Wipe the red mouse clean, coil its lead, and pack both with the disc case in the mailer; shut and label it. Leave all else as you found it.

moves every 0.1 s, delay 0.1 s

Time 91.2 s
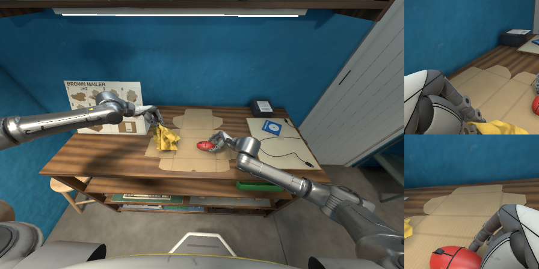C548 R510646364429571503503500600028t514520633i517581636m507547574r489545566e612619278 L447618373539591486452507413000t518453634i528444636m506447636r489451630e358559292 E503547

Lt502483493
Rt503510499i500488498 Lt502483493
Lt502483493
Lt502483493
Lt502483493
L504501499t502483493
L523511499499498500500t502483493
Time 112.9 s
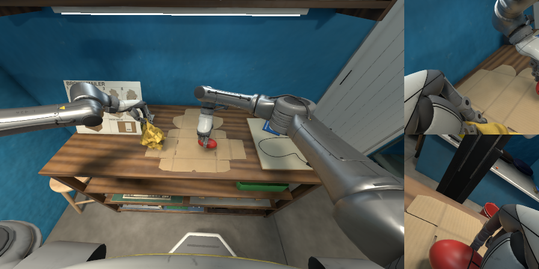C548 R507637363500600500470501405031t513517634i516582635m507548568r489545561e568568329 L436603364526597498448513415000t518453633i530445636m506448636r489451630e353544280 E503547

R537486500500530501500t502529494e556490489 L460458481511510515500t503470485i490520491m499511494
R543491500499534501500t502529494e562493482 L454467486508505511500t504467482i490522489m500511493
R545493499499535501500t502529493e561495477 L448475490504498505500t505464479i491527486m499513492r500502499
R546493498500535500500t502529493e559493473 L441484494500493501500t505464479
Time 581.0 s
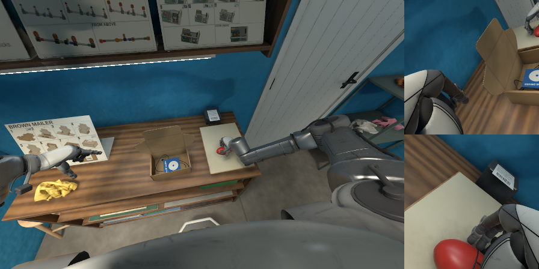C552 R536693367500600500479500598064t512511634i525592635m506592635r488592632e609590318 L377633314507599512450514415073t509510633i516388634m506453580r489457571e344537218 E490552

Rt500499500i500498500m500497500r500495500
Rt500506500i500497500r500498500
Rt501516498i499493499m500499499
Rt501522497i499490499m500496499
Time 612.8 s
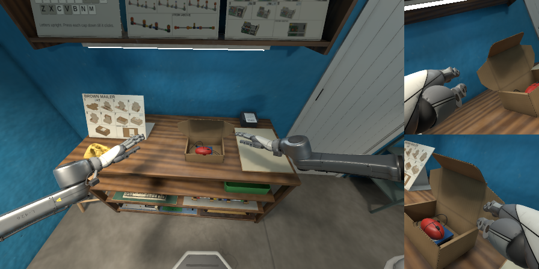C544 R555637361451587502465479591039t530605601i529655605m505666610r481657605e643562279 L422636352550579536468555423040t530396601i529345605m504334610r481343605e348586240 E501543

R493505514507514521500 L547502532510490476500
R494508515509516522500 L547505535499494477500
R493509517510517523500 L548508538487499477500
R492510518510517522500 L547510539481502478500
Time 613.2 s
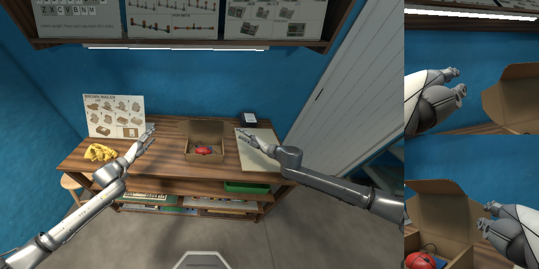C543 R549638369429567520492464593039t530605601i529655605m505666610r481657605e638595268 L441637368569557544497564423040t530396601i529345605m504334610r481343605e370622244 E501543

R490509518509516520500 L545511538481503480500
R488506520506511513500 L538506534488502487500
R485503523 L530501530495500495500
R483500526 L525499527
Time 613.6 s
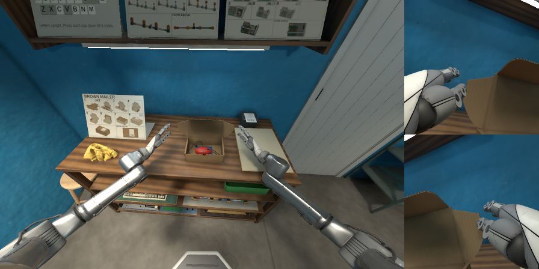C544 R544640378420546538517456588039t530605601i529655605m505666610r481657605e615628256 L460640382583546530507545411040t530396601i529345605m504334610r481343605e380625265 E501543

R484499526 L522499526
R490499517 L514499516
R496499505 L505498505
R499498498
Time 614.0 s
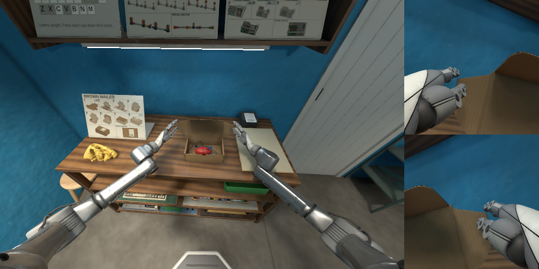C544 R539641387420546539518456588039t530605601i529655605m505666610r481657605e608630265 L468640391583547530507544411040t530396601i529345605m504334610r481343605e388626275 E501543

hold
hold
hold
R500500500 L499500500
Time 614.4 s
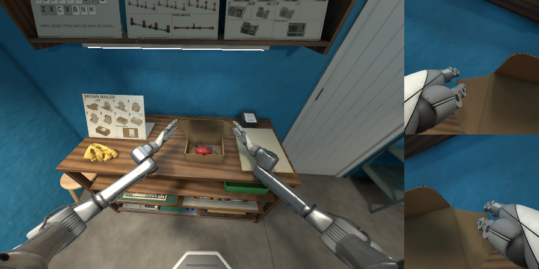C543 R539640387421546539518456588039t530605601i529655605m505666610r481657605e608630266 L467640391583547530508544411040t530396601i529345605m504334610r481343605e388626275 E501543

R500500500 L498500500
hold
hold
hold
R497499499 L504498498
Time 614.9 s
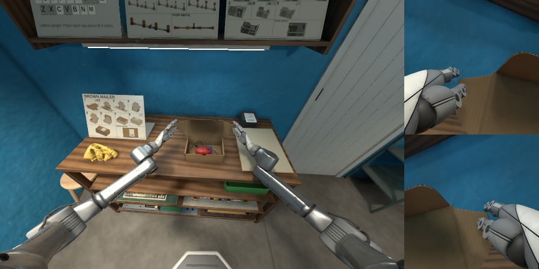C544 R539640388421546539518456588039t530605601i529655605m505666610r481657605e608630266 L467640391583547530508544411040t530396601i529345605m504334610r481343605e388626276 E501543

R493499498 L507498497
R491499497 L509499496
R491499497 L508500495
R494499495 L506499494
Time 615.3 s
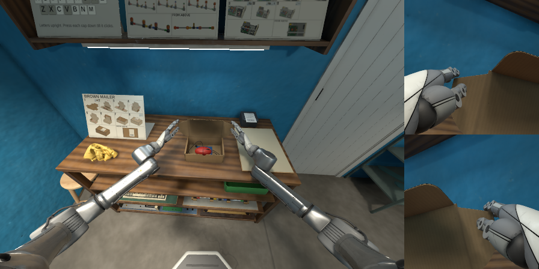C544 R536640387421546540518456588039t530605601i529655604m505666610r481657605e607631266 L470640390583547530508544411040t530396601i529345605m504334610r481343605e389627275 E501543

R496499492 L503499492
R497500491 L502499491i500499498
R497500491 L501499490
R497499491 L502499490i500501500
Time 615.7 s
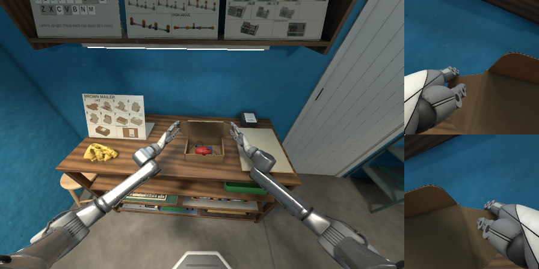C544 R534640385421546540518456588039t530605601i529656603m505666610r481657605e606632264 L471640388583547531508544411040t530396601i529344604m504334610r481343605e390629273 E501543

R496499490 L503499490i500501501
R495499490i500498502 L503499491
R495500491 L503499490i500501502
R495500492i500498502 L505500490
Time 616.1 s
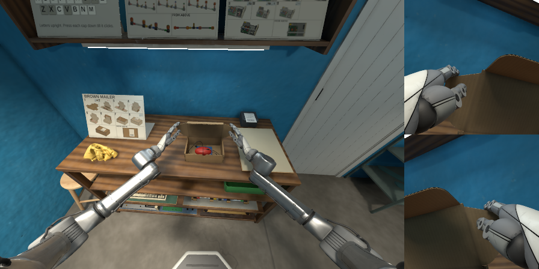C544 R533640381421546540518456588039t530605601i529655604m504666609r481657605e606633261 L472640384583547531508544411041t530396601i529344603m503334609r481343605e391631269 E501543

R494499492 L506500491m502501502
R493499492i500498503 L507499492m503502503
R492499492m503498502 L508499492m504503504
R490498493m504498503 L509498492m506503504
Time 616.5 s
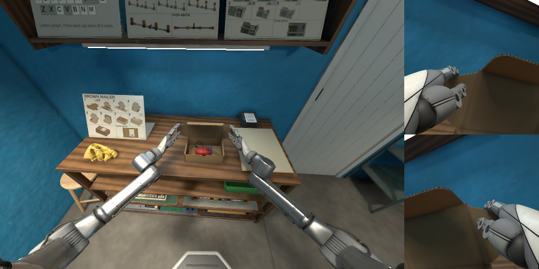C544 R531640378421546540519456588040t530605601i529656603m502667608r481657605e606634259 L473640381583546532509544411042t530396601i529344603m501331606r481343605e392633266 E501543

R489498494m504498503 L511497493i500503503m506504505
R490498495m504498503 L511497494m507504505
R490498495m502498503 L511498494i500503503m506505506
R490498495 L511499494i500502502m505505506
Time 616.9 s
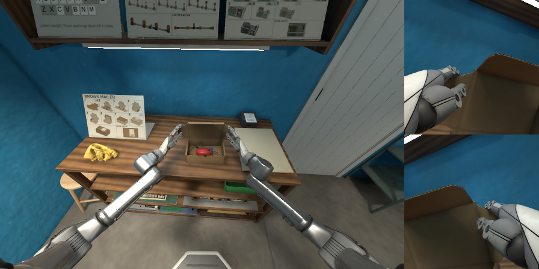C543 R528640376421546541519456588039t530605601i528656603m506665611r481657605e604635258 L476639378583546532510544411041t530396601i529345605m505333609r481343605e395635264 E501543

R490499495m499500500 L510499493
R490499495i502496504m499502497e501499505 L509499493
R490499495i503496505m498502497e501499505 L508499494i501502503m500502502
R493499496i504495505m499501499e502498505 L506500496m499502502
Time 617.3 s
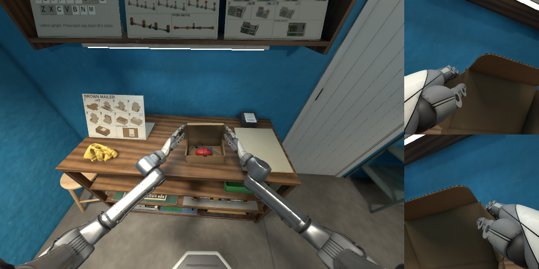C543 R524639374421546541519456588040t530605601i526656603m506666610r481657605e603636257 L480639376583546531509544411039t530396601i528345604m508337613r481343605e397637262 E501543

Ri505495506e502497505 Li502503504
Li503504505m498501500
Ri505494506m499500500 Lm498500499
Ri506494506m500499500 Lm498498498
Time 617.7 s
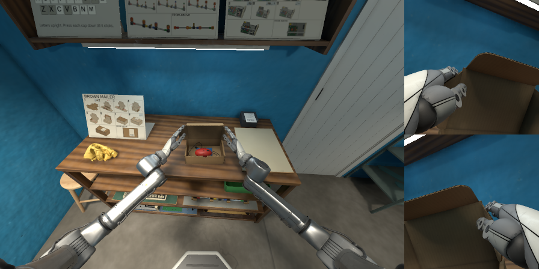C543 R524639374421546541520456588040t530605601i527656603m505666610r481657605e603636257 L480639375583546532509545411039t530396601i527343602m507339615r481343605e397637262 E501543

Li503506506m498496496
Li504506507
Ri505495505
Li504506507m500499499
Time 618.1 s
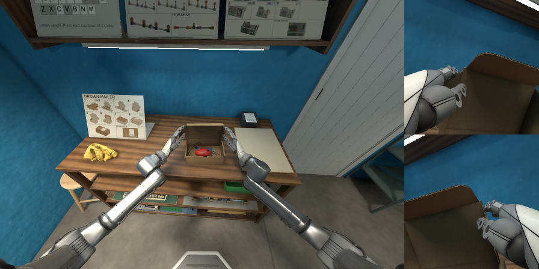C543 R524639374421546540519456588038t530605601i528655605m505665610r481657605e603636257 L480639375583546532509544411041t530396601i528343603m505335611r481343605e397638262 E501543

R502499499 L498500499
R512499499i505495505 L488500499i503507507
R522499498i504495505 L479500499i503505505
R527499497 L473500498i500504503
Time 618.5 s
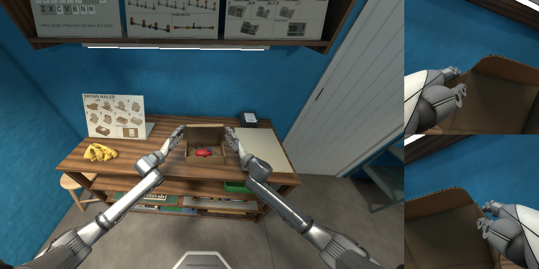C543 R527639374421546540519456588037t530605601i532651608m505665610r481657605e604635257 L476639375583546531509545411039t530396601i532348608m505334610r481343605e395636262 E501543

R530499496 L470499497
R532499496i497504496 L468499497i498498498
R526499496i496506495 L474499497i497496497
R513499497i496505495 L486499498i498496497
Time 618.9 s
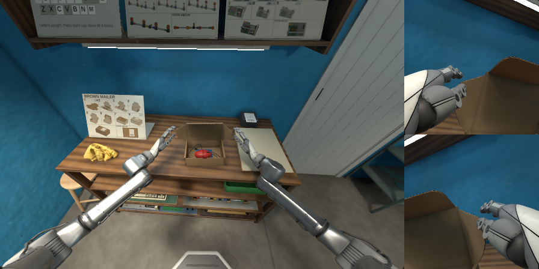C543 R540639372421547540518456588037t530605601i532651608m505665610r481657605e612631253 L464639375583547531508544411038t530396601i531349608m505334610r481343605e384630260 E501543

R503499499 Li499498498
Ri500501498
Ri500503497 Li500499499
Ri500503497
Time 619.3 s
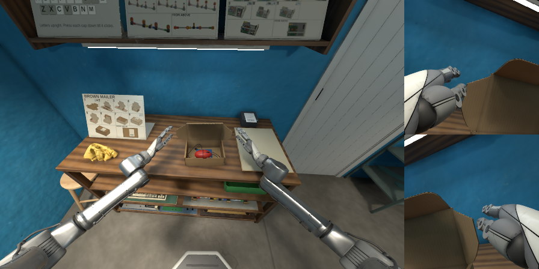C543 R542639372421546539518456588038t530605601i529653608m505665610r481657605e614630252 L462639375583547530508544411040t530396601i529346605m505334610r481343605e381628260 E501543

hold
R500498498i500502498 L501498498
hold
R500499498
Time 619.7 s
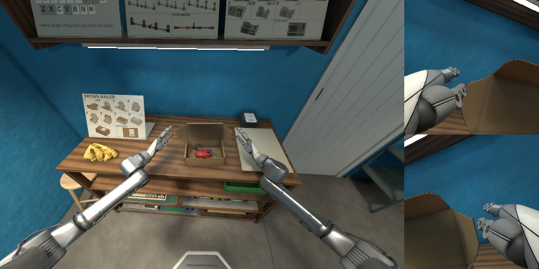C543 R542639372421546539518456588039t530605601i529656604m505665610r481657605e614630252 L462639374583547530508544411040t530396601i529345605m505334610r481343605e381628260 E501543

Ri500499500
Ri500499501
R499499499i500499501
R495500500 L504499499500499500500
R490500500500498500500i500499501 L508500499500498500500
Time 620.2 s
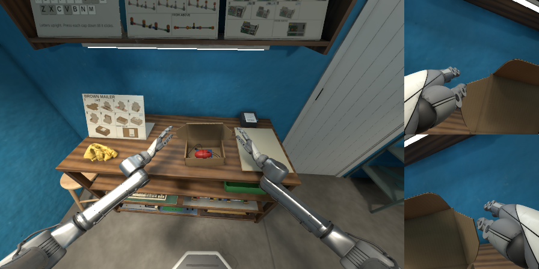C543 R541639372421546539518456588039t530605601i529656604m505665610r481657605e614630251 L462639375583547531508544411040t530396601i529345605m505334610r481343605e381628260 E501543

R488501500500497500500 L510501499500498500500
R488501501 L510502499500498500500
R487501501500498500500 L511501499500497500500
R487501500500497500500 L510501499
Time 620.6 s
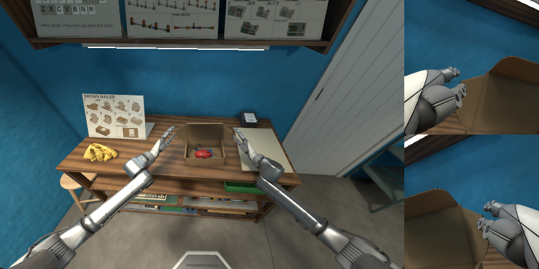C543 R536640372420546537515456588039t530605601i529655605m505665610r481657605e612631254 L466640375582547533511544411040t530396601i529345605m505334610r481343605e387632258 E501543

R490500500 L509500499501498500500
R492500499 L508500500
R493499498 L508499499500500500500
R493499498 L507499498
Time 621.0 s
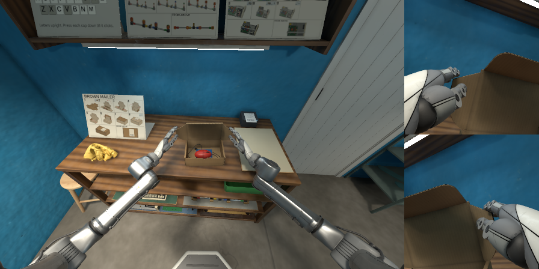C543 R532640372419546535513456589039t530605601i529655604m505665610r481657605e611631256 L470640375581547535513545411040t530396601i529345605m505334610r481343605e393637257 E501543

R494499498 L505499497
R496499497 L504500495i500499498
R497500497 L504500493
R497500497 L505499493
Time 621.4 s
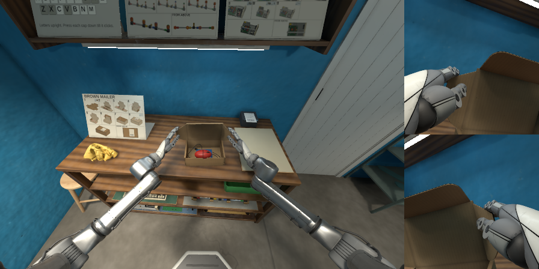C543 R530640372419546535513456589039t530605601i529656604m505665610r481657605e610632256 L473640373581547535513544411041t530396601i529344603m505334610r481343605e395638257 E501543

R497499497i501499502 L505499493i500502502
R497499496 L504499493
R497499496 L504500494i499502503
R497499497i500498502 L505500495i499502503
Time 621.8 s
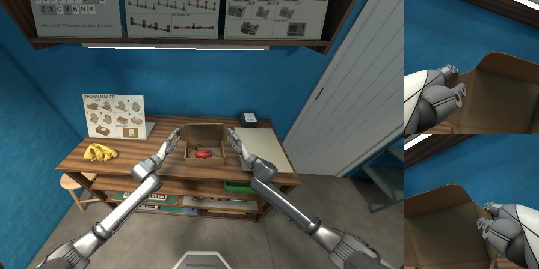C543 R529640371419546535514456589039t530605601i529656603m505665610r481657605e609633256 L474640371581547535513544411041t530396601i529344603m504334610r481343605e396639254 E501543

R496498497 L506498495
R495498497i500499501 L506497496i499504504
R494497497 L507497496m501501501
R494496496i502498501 L507497496i499503503m502501501
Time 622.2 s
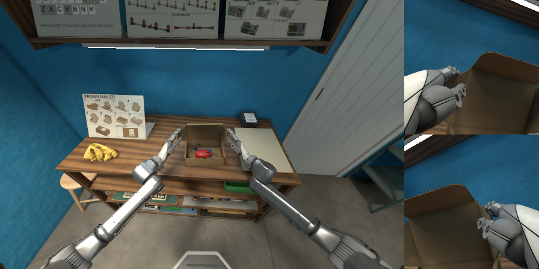C543 R527640370419546535514456589039t530605601i528656604m505665610r481657605e609633255 L476639369581546535513545411040t530396601i529345604m504334610r481343605e398640253 E501543

R494497495i502499501 L507498495i499502503
R493498494i503498502 L507499494i499502502
R492499493i503498502 L507499493i500499499
R492499493i503497503 L507499493i501498497m502501502
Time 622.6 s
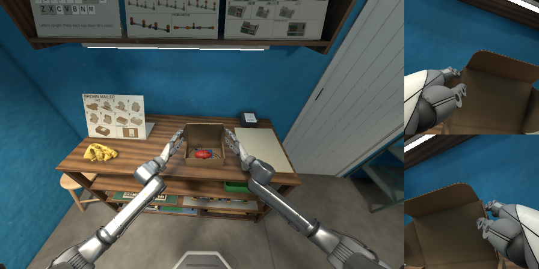C543 R525639368419546536514456589039t530605601i527656603m505665610r481657605e608634255 L479639368581546535513544411039t530396601i528348608m504334609r481343605e400641252 E501543

R492499494 L507499494i501497497m502501502
R491499496i503497503 L507499496
R491500496i504497504 L508500497
R492499497i504496504 L508500498m503503503
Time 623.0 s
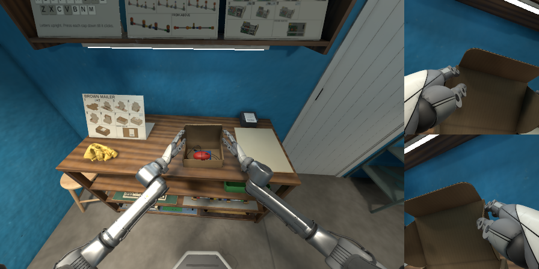C543 R522639366419546536514456589038t530605601i528655604m505665610r481657605e606635254 L482639366581546535513544411041t530396601i529345604m504332608r481343605e403643250 E501543

R494499498i504497503e500498505 L506500498
Ri503498502e502498505 Lm504504504
hold
Lm504504505
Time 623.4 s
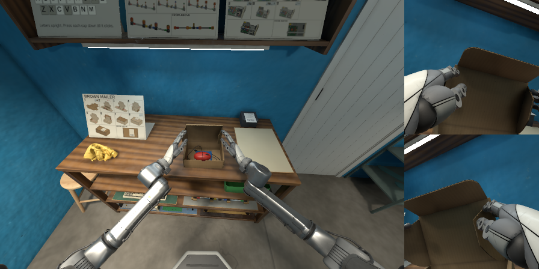C543 R520639366419546536514456589038t530605601i529654605m505665610r481657605e605635254 L484639365581546536514544411041t530396601i529345604m504332607r481343605e405644250 E501543

Lm504505505
R503499499 L498497499m504505506
R512499499 L491492499m504505506
R521499498 L484489498m503505505
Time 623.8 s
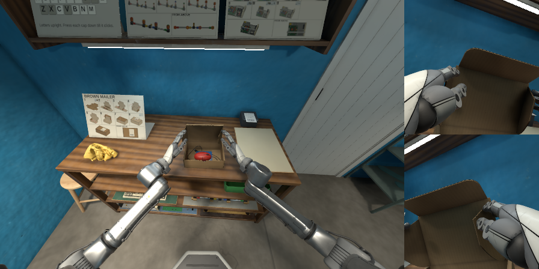C543 R521639366419546536514456589038t530605601i529654605m505665610r481657605e606635254 L483638365581546535514544411040t530396601i529345604m505335610r481343605e405643250 E501543

R527499495i502499501 L477491497m503503503
R529499490i501500500 L471495497m501501500
R529499485i499502499 L468499497m498497497
R527500480i498502498 L466503497m497496496
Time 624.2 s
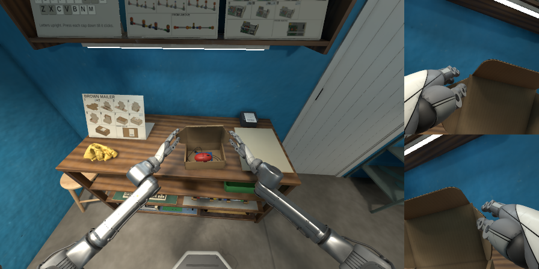C543 R533639363419546535513456589038t530605601i532653606m505665610r481657605e612632249 L472635365581547535513544411038t530396601i529345604m508338614r481343605e395639249 E501543

R525500474i498501499 L465505497
R520500475i498500500 L469504498
R510499485i499499500 L483502499
L495501499
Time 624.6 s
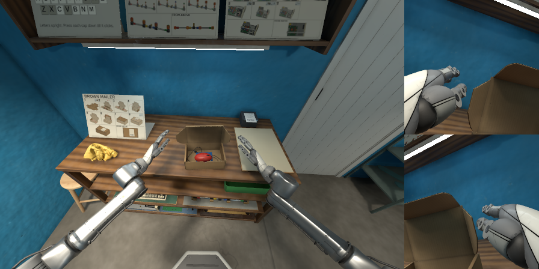C543 R542639354419547535513456589038t530605601i529653608m505665610r481657605e619629238 L459637364581547535512545411040t530396601i529345604m505335610r481343605e383633247 E501543

R500500500
Ri500504494
L500499499
Ri501504495
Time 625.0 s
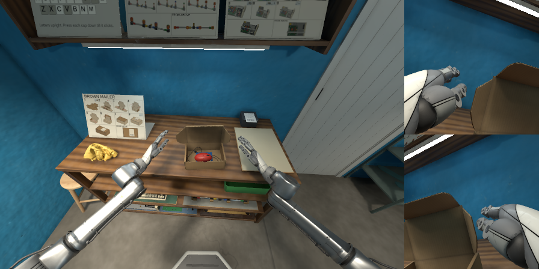C543 R542639353419546535513456589036t530605601i528651610m505665610r481657605e619629236 L459638364581547535512544411040t530396601i529345604m505335610r481343605e382632246 E501543

Rt498494507i500499501m500499502
Rt492467525i499488511m500489510r501495505
Rt485430535i498476518m501474519r504486513
Rt482406527i497467520m502459521r506471521
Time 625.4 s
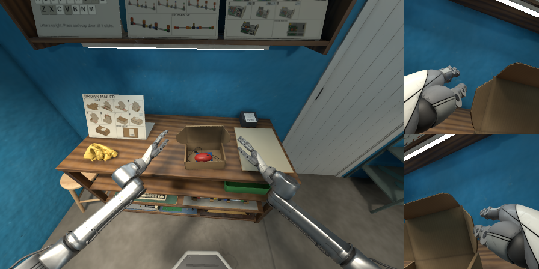C543 R542639353419546535513456589046t526588617i528643618m505659617r481654608e619629236 L459638364581547535512544411040t530396601i529345604m505335610r481343605e382632247 E501543

Rt486420510i498476513m501462514r506463520
Rt492451498i499488505m501475507
Rt497476495m500488502r502485505
hold
